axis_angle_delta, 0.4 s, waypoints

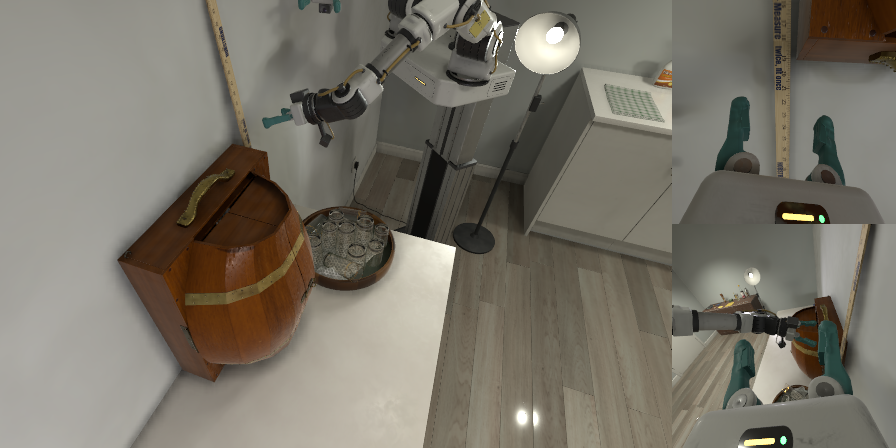R 495 64 756, 58 81 -11, 81 -58 0, 72. L 668 207 566, 66 -63 -41, 74 64 20, 72. Camera 908 997 1035, -33 -62 -71, -90 43 3

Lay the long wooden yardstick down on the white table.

right position: 0.0 0.0 0.0; rotation: 0.51 -0.68 0.53 0.1
left position: 1.5 -1.5 -1.0; rotation: -0.59 0.75 0.29 14.7
